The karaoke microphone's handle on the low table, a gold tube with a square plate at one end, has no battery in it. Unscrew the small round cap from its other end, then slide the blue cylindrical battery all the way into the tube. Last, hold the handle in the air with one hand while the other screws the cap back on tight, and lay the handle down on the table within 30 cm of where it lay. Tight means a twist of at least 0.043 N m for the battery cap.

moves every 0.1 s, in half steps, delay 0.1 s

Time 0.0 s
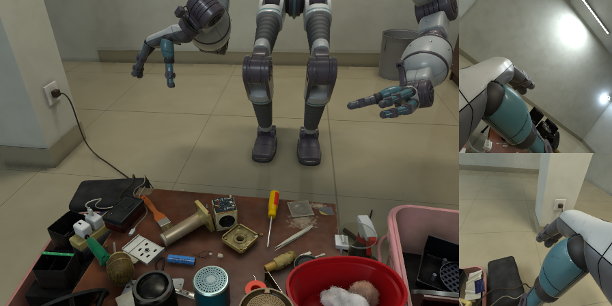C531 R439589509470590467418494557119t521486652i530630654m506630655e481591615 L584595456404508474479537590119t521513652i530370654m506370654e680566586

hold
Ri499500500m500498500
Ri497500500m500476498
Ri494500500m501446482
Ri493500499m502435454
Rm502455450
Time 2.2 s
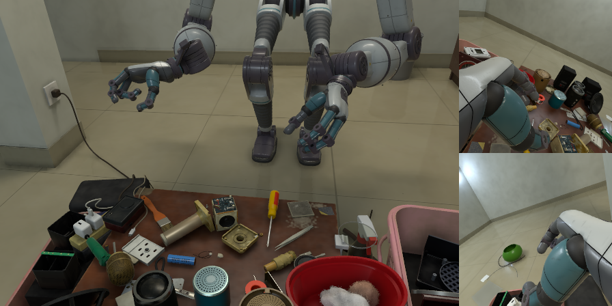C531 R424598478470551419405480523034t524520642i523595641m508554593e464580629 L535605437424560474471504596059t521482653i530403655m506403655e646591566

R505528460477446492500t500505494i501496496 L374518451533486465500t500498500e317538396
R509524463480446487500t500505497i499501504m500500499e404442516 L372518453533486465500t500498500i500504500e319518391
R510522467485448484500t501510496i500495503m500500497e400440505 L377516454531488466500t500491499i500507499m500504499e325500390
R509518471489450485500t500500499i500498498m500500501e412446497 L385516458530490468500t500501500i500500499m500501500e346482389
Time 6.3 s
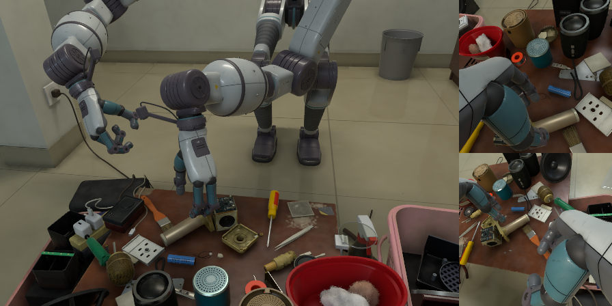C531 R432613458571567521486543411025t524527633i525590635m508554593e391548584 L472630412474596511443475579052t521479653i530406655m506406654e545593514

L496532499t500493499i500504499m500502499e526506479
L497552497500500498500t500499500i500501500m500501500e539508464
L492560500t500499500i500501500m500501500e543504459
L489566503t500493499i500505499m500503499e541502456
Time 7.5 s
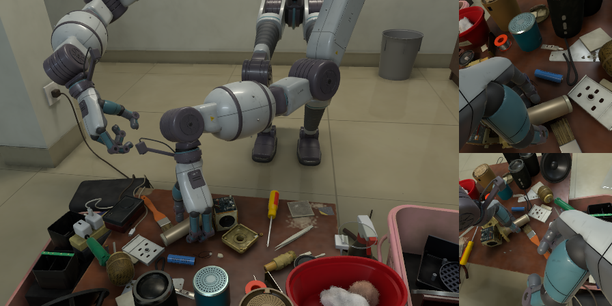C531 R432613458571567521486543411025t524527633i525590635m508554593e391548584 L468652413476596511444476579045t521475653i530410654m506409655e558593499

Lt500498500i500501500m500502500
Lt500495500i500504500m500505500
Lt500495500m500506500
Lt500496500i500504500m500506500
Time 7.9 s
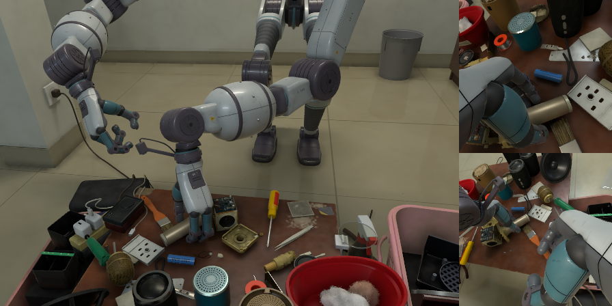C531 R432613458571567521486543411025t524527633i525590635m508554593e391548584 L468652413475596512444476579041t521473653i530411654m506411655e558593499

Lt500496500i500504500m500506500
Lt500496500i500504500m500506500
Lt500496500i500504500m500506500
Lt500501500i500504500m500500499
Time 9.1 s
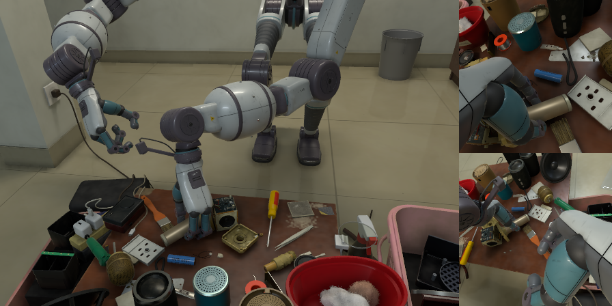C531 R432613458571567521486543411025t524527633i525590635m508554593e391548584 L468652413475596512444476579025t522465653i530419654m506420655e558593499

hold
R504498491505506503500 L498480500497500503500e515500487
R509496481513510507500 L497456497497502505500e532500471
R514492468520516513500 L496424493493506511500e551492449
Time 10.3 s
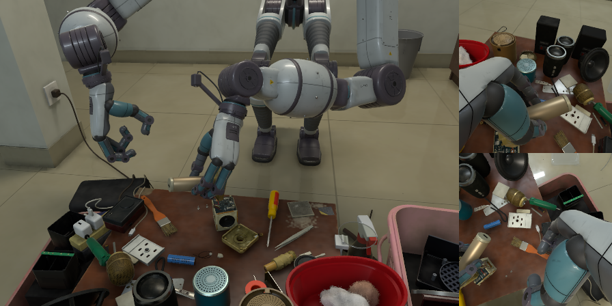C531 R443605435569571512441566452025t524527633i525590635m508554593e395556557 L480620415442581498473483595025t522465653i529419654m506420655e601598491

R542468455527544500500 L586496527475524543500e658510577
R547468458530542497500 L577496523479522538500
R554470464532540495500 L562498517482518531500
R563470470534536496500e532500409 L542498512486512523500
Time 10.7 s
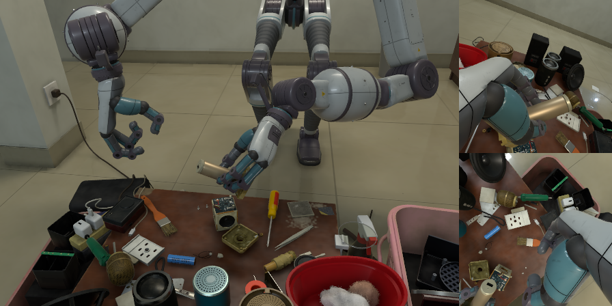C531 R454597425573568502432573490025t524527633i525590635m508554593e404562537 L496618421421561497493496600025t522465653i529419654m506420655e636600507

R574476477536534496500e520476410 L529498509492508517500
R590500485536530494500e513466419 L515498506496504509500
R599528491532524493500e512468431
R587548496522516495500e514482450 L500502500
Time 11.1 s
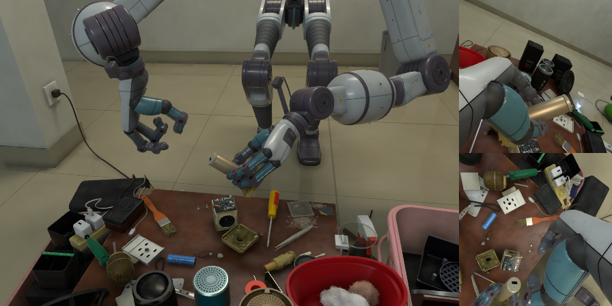C531 R468596422575566502435574520025t524527633i525590635m508554593e407558524 L500617422417555497496500600025t522465653i529419654m506420655e642599510

R568548500513510497500e517502471
R547538503507506498500
R530526503504502499500
R514514501
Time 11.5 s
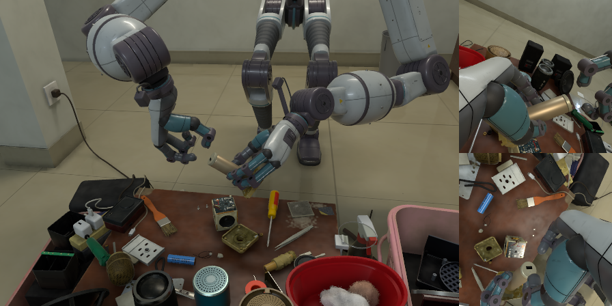C531 R481604422577564502438573531025t524527633i525590635m508554593e410557517 L500618422417555497496500600025t522465653i529419654m506420655e642599510

R506504499500500500500
hold
hold
Lt502465487m500516494
R501504502500500498500t500501500i500499500
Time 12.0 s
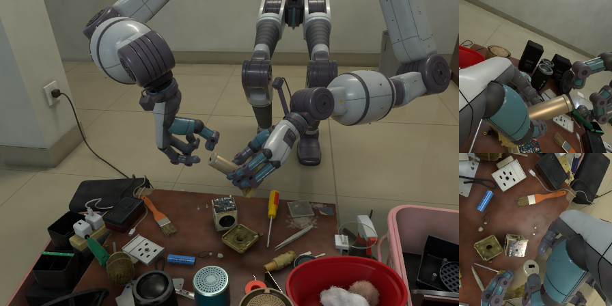C531 R482605422577564502438572531025t524527633i525590635m508554593e411558516 L500618422417555497496500600025t522465653i529419654m506420655e642599510

R507512504499498496500t500503499i500497499m500500499
R511516505499496496500t500501500i500499500m501500500
R514516503t500502500i500498500m500500499
R512510503t500504499i500496499m500500497
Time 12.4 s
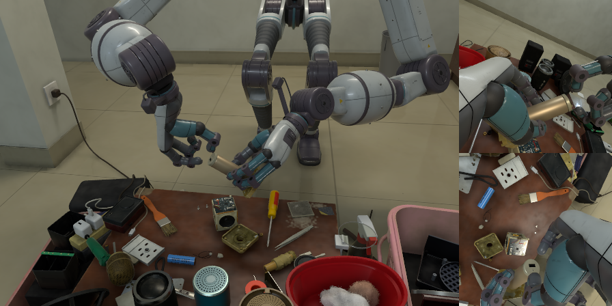C531 R484607422578563503439574530022t524529633i525588635m509554593e412560517 L500618422417555497496500600025t522465653i529419654m505421655e642599510

R510508502t500499500i500499500m500500501
R506504499t500501500i500498500
Rt500503501i500496501m500500502
hold
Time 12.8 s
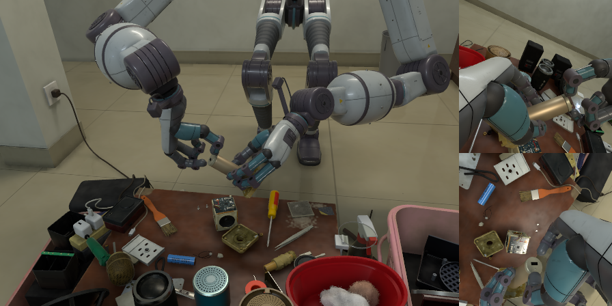C531 R486609423578563503439574530019t524530633i525585635m509554593e413561516 L500618422417555497496500600025t522465653i529419654m505421655e642599510

Rt500504500i501495500
Rt500498500i501495500
Ri501495500
Rt500501499i500499499
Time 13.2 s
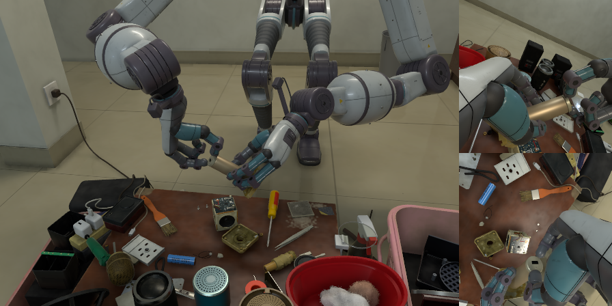C531 R486609422578563503439574530014t524532634i526579636m509554593e413561516 L500618422417555497496500600025t522465653i529419654m505421655e642599510

Rt500504499i500499499m500500497
R500500500490492498500m500499496
R500500500474478498500t500503499i500496499m500499496 L500500500t501465487m502516493
R500502500450460496500t500503499m500500496
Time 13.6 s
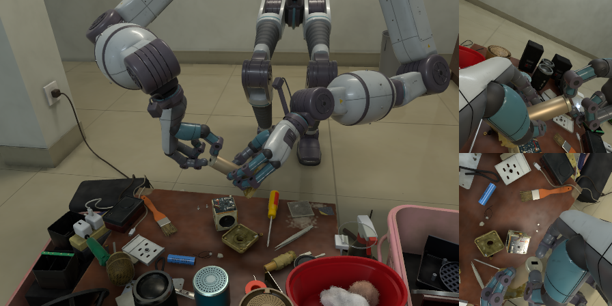C531 R486609422578562504439575527013t524534633i526579635m509554590e412561517 L500618422417555497496500600025t522465653i529419654m505421655e642599510

R498504500427444497500i501495498m500500496
R498504500413434495500t500503499m500500496e450492597
R499502498407430494500t499504499i501494498m500500496
R499502498409430495500t499505498i501493497m500500496
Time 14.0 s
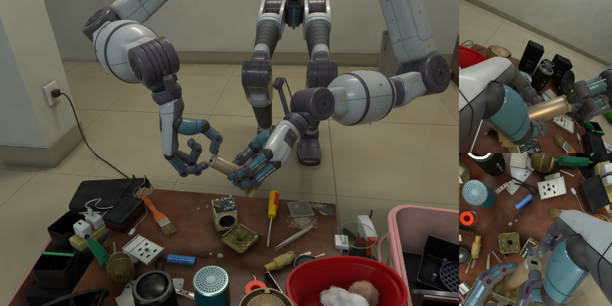C531 R485609422578562504441575470012t525534633i526579635m509554585e405560530 L500618421417555497496500600024t521465653i529419654m506421655e642599510

R500502498415436494500i501492497m500500496
R500502498423442494500t501506497m500501497e475486560
R500502498436452493500t501507497
R499500498448462494500m500502498
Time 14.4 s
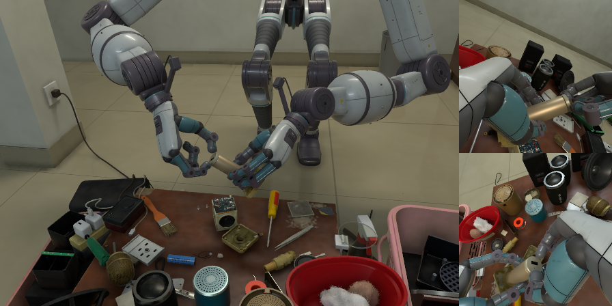C531 R485610422577563505472541413012t524534634i526579635m509554580e399558546 L500618422417555497496500600024t520465653i529420654m506421655e642599510

R502502499454468493500e500506518
R500502498458468496500
R500500498458468496500e528548519
R502498499456466496500e550578522
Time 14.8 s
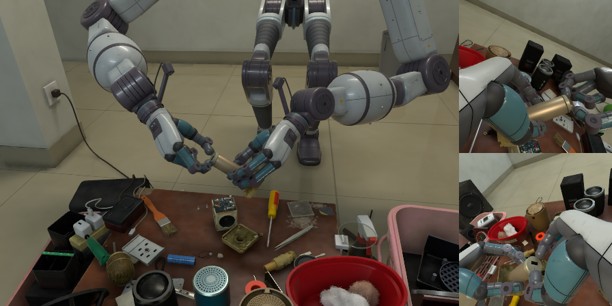C531 R485609421577563504500506400013t524534634i526579635m509556578e400561550 L500617422416555497496500600024t520465653i529420654m506421655e642599510

R502500500454464495500
R502500499454464495500
R502500499451460497500
R502500499445454497500
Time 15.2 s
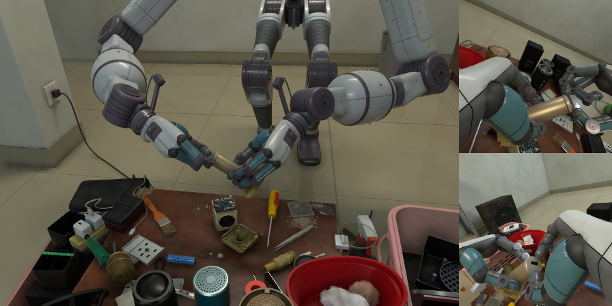C531 R485609421578562503521478405013t524534634i526579635m509556578e408573553 L500617422416555497496500600025t520465653i529420654m506421655e642599510

R503500497439450498500
R505498497429442497500 Lt504465487i500522492
R504496499420434497500e565522402
R504496499415428496500
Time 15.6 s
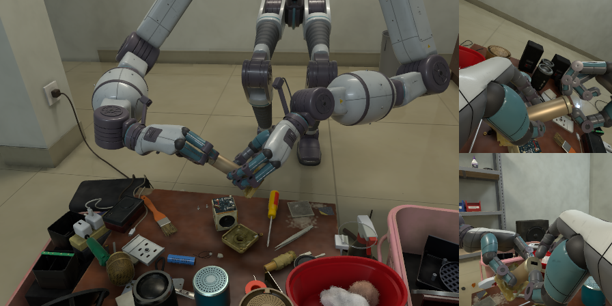C531 R485609420578562502552437442013t524534634i526579635m509556578e426586540 L500618422417555497496500600025t520466653i529420654m506421655e642599510

R502498499412426497500
R504498499436444499500 Lt505464487
R502498499471472501500
hold
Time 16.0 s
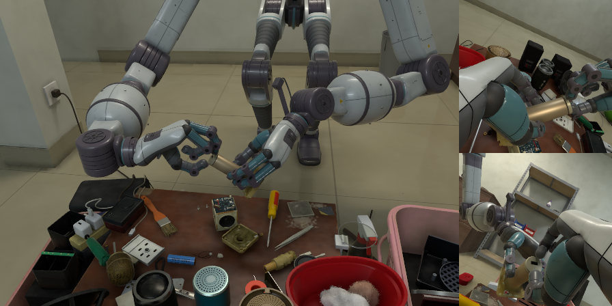C531 R486608420579561502561421501013t524534634i526579636m509556578e433584524 L500618422417555497496500600025t520466653i530420654m507421655e642599510

R500500500501496502500
L500500500
R500500500 Lt506464487m500516492
R500500500496496501500
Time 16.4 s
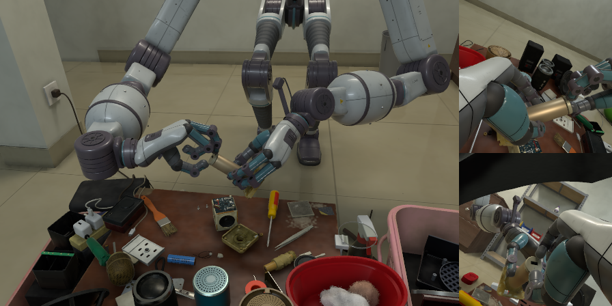C531 R486608420579562504562421505013t524534634i526579635m509556578e434584521 L500618422417555497497500600025t520466653i530420654m506421655e642599510

R502500500480484499500e502488474
R502500500469476499500t501505498i501495498
R500500502477480501500t500501500i500499500
Rt500499500i500501500
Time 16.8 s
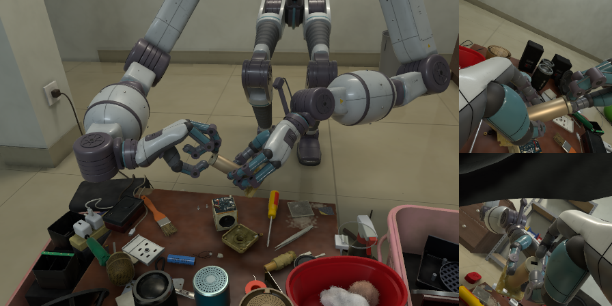C531 R486608420579562503559423523013t524534634i526579635m509556578e435581516 L500618422417555497497500600024t520466653i529420654m506422654e642599510

R500500500498498501500
Rt500499500i500502500
R502500500500500500500t500498500i500502500
Rt500496500i499503500
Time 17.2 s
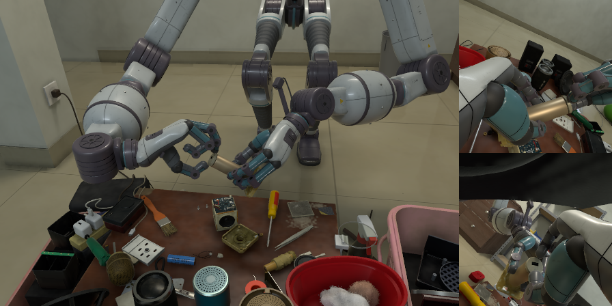C531 R486608420578562503559424526015t523533634i526580635m509556578e435581516 L500618422417555497497500600024t521466653i529420654m506422654e642599510

R500500500
hold
Rt501501500i500502500m500499506
R500500500506504501500t501500499i500504499m500498509
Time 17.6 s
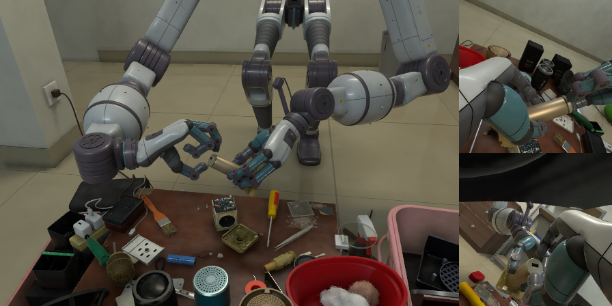C531 R486608420578562504559424525020t523529634i526583636m509556578e435581516 L500618422417555497497500600024t521466653i529420654m506422654e642599510

R500500500520518501500t500499499i499504500m500498509
R498502500543534502500m500500507
R498504501567552502500m500500505
R496504499582566503500i500501500e454518612 L500500500
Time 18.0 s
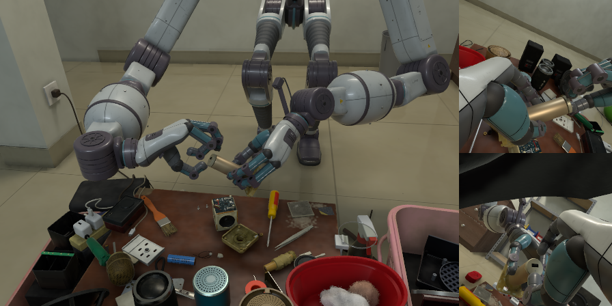C531 R486608420578563504563422500022t524528633i525587636m509554590e432584525 L500618422417555497497500600024t521466653i529420654m506422654e642599510

R496504501588572503500m500500502
R493502502586572502500
R497502503576566502500
R497502503565558503500e429456573
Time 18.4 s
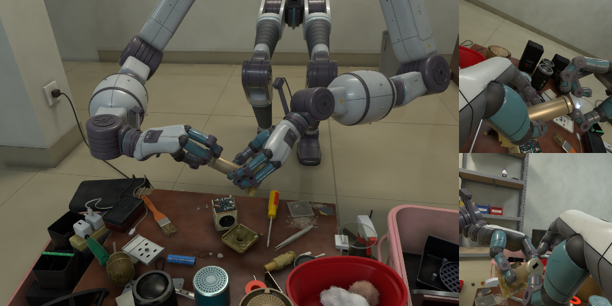C531 R485609420578563506548446431022t524528633i525588635m509554593e420583546 L500618422417555497497500600024t521466653i529420654m506422654e642599510

R497500503559552502500
R497500503551546502500e425428529
R500500502545540503500
R498500501541536502500e439422498
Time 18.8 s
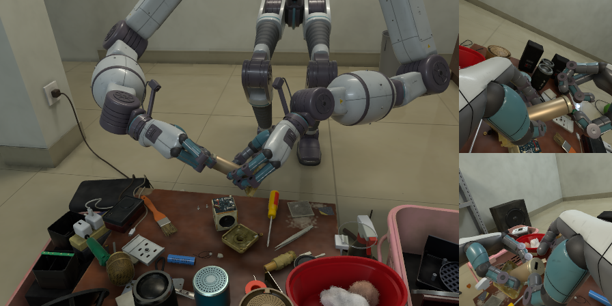C531 R485610421578562505524477406022t524528633i525588635m509554593e409573551 L500618422417555497497500600024t521466653i529420654m506422654e642599510

R500500502541534502500
R497500503540534504500
R500500502542534504500
R500500502542534504500e476456480
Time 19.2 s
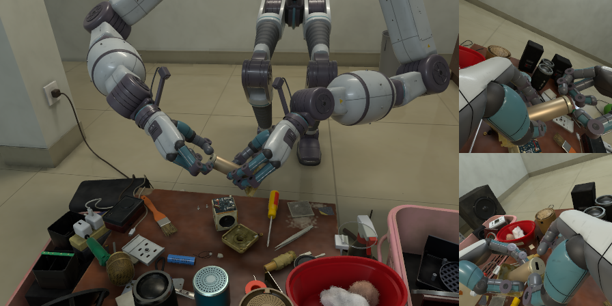C531 R485610421579562504501506400022t524528633i525588635m509554593e398559549 L500618422417555497496500600024t521466653i529420654m506422654e642599510

R500498502543534502500
R500498502549538503500
R500498502557546503500
R500498502565552505500
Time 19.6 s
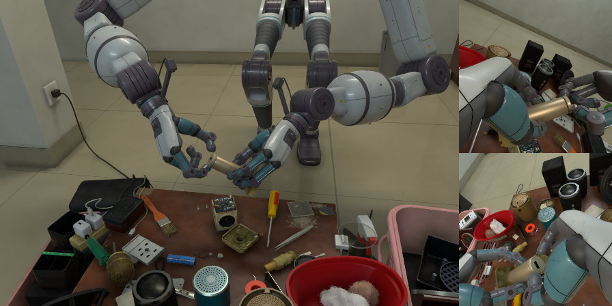C531 R485610422579561504473540413022t524528633i525588635m509554593e396553544 L500618422417555497496500600024t521466653i529420654m506422654e642599510

R501498502577560506500
R501498502587566506500e531502413
R504496501591570505500
R504494501593568506500
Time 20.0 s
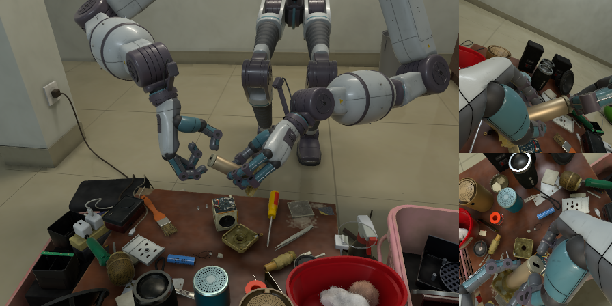C531 R485610422579561502443574464022t524528633i525588635m509554593e401554530 L500618422417555497496500600024t521466653i529420654m506422654e642599510

R506496501581558505500 L500500500
R504496501563542505500e538500427
R504498501538524503500
hold
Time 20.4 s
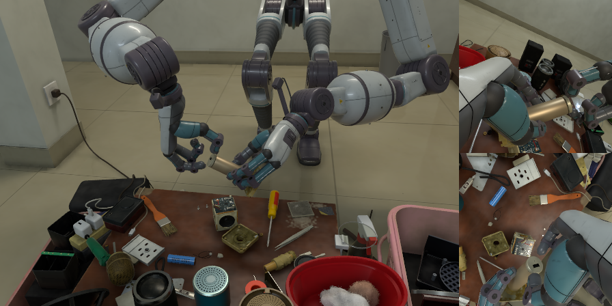C531 R485609423578562502439576522022t524528633i525588635m509554593e408555518 L500618422417555497496500600024t521466653i529420654m506422654e642599510

hold
hold
hold
R500504502501500488500
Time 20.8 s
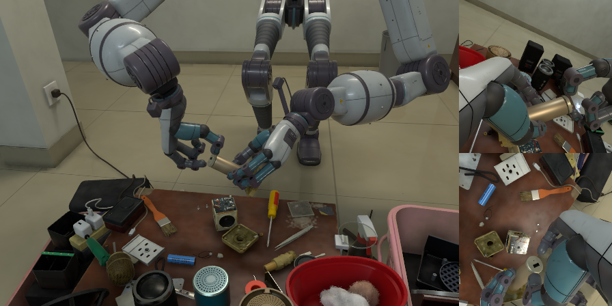C531 R485609422578563503439574529022t524528633i525588635m509554593e409555515 L500618422417555497496500600024t521466653i529420654m506422654e642599510

R498508501501498480500t500502500i500498500
Rt501505500i501495500
R500502500i501495500
R502500500500500498500t500503500i500495500
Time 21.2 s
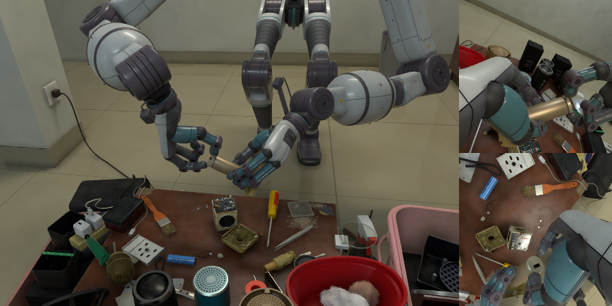C531 R485610423583555505446579529017t524531633i526584635m509554593e409556517 L500618422417555497496500600024t521466653i529420654m506422654e642599510

Rt500502500i500495500
Ri501495500
R500500500t500499499i500499499
Rt500501498i500498498m500500498
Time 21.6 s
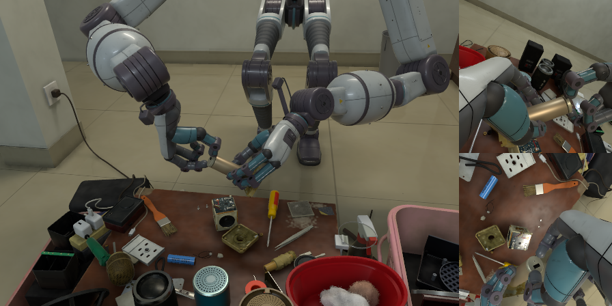C531 R485610423584555505447579529014t524533634i526580636m509554593e409556517 L500618422417555497496500600024t521466653i529420654m506422654e642599510

R500500500498498501500t500502499m500499496
R500502500482488500500t500503499i500497499
R500502500459474498500m500500496
R498504501431456496500m500500497
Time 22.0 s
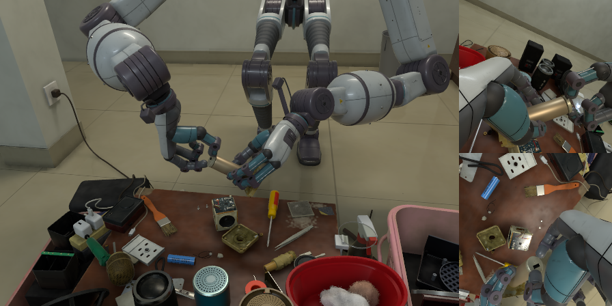C531 R485610423583555505446580524013t524534633i526580635m509553589e409556518 L500618422417555497496500600024t521466653i529420654m506422654e642599510

R498504500411442493500m500500497e455496594
R498504500401436493500m500501497
R499502498399438492500
R500502498411446493500
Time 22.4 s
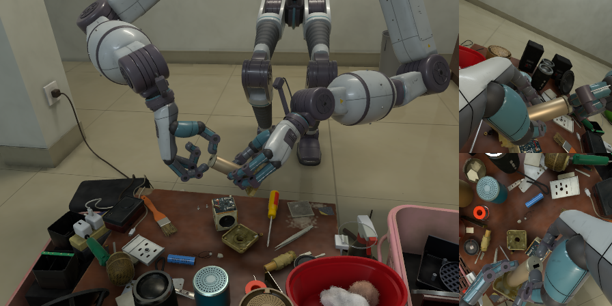C531 R485610422583555506455574450013t525534633i526580635m509554585e400556539 L500618422417555497496500600024t521466653i529420654m506422654e642599510

R500502500425454494500e480494559
R500502498433460494500t500503499i500496499m500500499
R500500498440464494500 L498498500
R500502498446468493500t500504499i501495499m500501497
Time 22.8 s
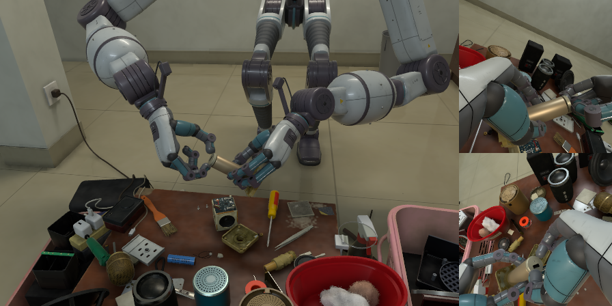C531 R485610422583556506478542412013t525534633i526580635m509555584e397556546 L500618422417555497497500600024t521466653i529420654m506422654e642599510

R500502498450470494500
R502502499450470494500t500504498m500501497e548576530
R502500499450468496500e576606533
R502502499448466496500
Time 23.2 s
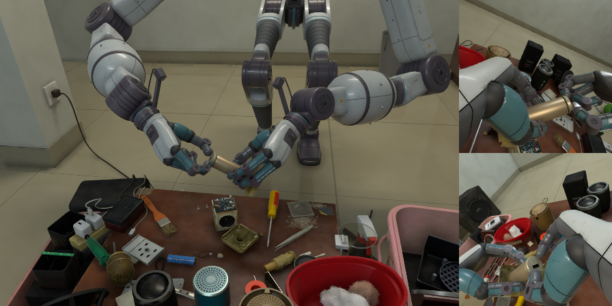C531 R485610421583556505500508400013t524534633i526580635m509556581e401564551 L500617422417555497497500600024t521466653i529420654m506422654e642599510

R502502499444464495500
R502502499442462494500
R504500499435456495500
R504498499429450495500
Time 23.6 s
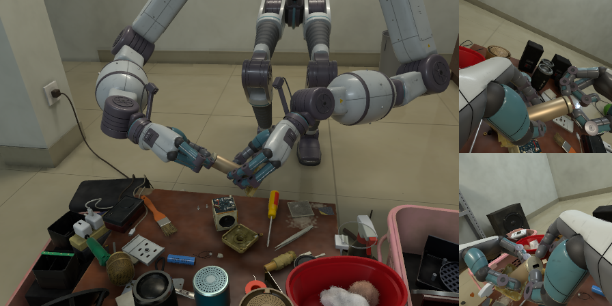C531 R485610421583556504524471407013t525535633i526580635m509556580e417582553 L500618422417555497497500600024t521466653i529420654m506422654e642599510

R505498497419444495500
R504498499411438495500 Lt506464487i500521493m500514494
R506496499411440493500e553496383
R504496499427450495500
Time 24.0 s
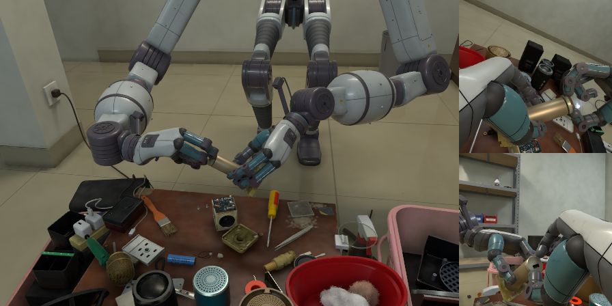C531 R485610421583556503550429450013t524535633i526580635m509556580e432590538 L500618422417555497497500600024t520466653i529421654m506422654e642599510

R502498500451464497500
R502498500477480501500
hold
R498498501
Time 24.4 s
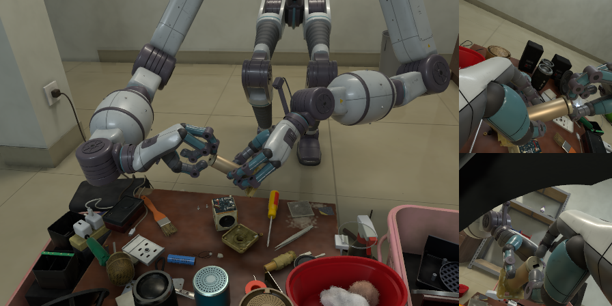C531 R485609420584554503554416493013t524535633i526580635m509556580e438587524 L500618422417555497497500600024t521466653i530420654m505422654e642599510

R496498501
hold
hold
hold
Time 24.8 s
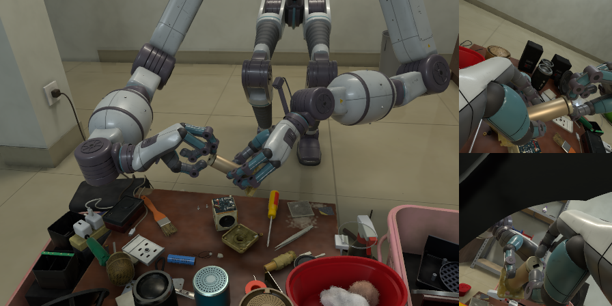C531 R485609420583555504555417494013t524535633i526580635m509556580e437587523 L500617422417555497497500600024t521466653i530420654m505422654e642599510

R500498500488492499500
R500498500472482497500
R502498500455470497500
R501498502445462497500e505466435
R502496500449464498500e489458442
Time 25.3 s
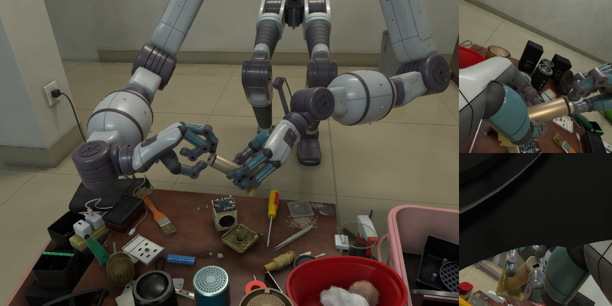C531 R485608421584554504553417520013t524535633i526580635m509556580e440583514 L500618422417555497497500600024t521466653i530420654m505422654e642599510

R500498500461474499500e481460458
R500498502479486501500
Re486482490
L500502500
